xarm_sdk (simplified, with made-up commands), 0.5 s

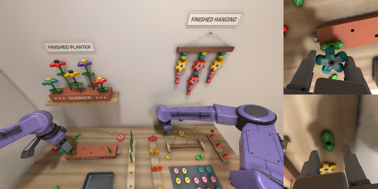R 468 -287 48, 7 -34 -94, 98 -14 12, 42. L 449 322 128, 0 0 -100, -54 -84 0, 51. Base. Camera 135 -20 641, 78 -18 -60, -22 -97 0
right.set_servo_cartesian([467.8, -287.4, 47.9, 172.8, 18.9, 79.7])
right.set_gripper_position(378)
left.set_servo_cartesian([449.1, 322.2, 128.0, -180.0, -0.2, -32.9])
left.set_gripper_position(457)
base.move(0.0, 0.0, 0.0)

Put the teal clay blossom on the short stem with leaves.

right.set_servo_cartesian([467.8, -287.3, 48.0, 172.8, 18.9, 79.7])
left.set_servo_cartesian([449.0, 322.6, 123.8, -179.9, -0.2, -33.0])
left.set_gripper_position(367)
